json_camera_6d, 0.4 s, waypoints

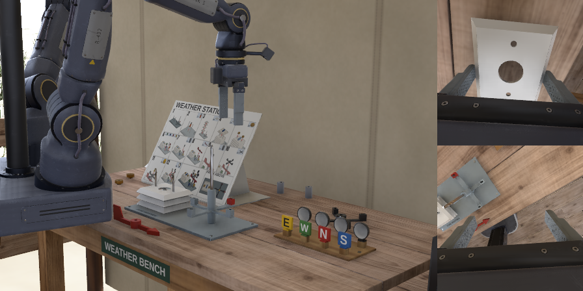R 28 -68 1495, 0 98 19, 27 18 -95, 110. L -469 105 2054, 0 98 19, -66 14 -74, 107. Base. Camera 533, 0 -98 -19
{"right": {"position": [0.028, -0.068, 1.495], "rotation": [0.963, -0.049, 0.265, 0.269, 0.179, -0.946], "gripper": 0.110}, "left": {"position": [-0.469, 0.105, 2.054], "rotation": [0.756, 0.127, -0.643, -0.655, 0.140, -0.742], "gripper": 0.107}, "base": [0.000, 0.000, 0.000]}

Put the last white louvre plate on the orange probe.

{"right": {"position": [0.029, -0.067, 1.494], "rotation": [0.963, -0.048, 0.265, 0.269, 0.180, -0.946], "gripper": 0.110}, "left": {"position": [-0.355, 0.033, 1.962], "rotation": [0.730, 0.132, -0.671, -0.684, 0.133, -0.717], "gripper": 0.097}, "base": [0.000, 0.000, 0.000]}
